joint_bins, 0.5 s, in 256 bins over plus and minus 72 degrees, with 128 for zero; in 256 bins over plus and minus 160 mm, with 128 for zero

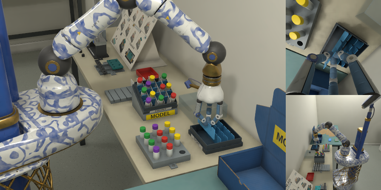R joints 34 43 -17 87 13 53 -38, 423 -374 86, -2 1 -100, 95 -30 -2, 0, tips 0 -9 146, 5 4 146, -6 4 146. Torso joints 525. Base. Camera -450 -1193 818, 52 71 -47, 80 -60 -2

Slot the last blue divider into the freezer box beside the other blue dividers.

129 134 130 127 129 123 127 13 128 128 128 128 128 128 128 128 128 128 128 128 128
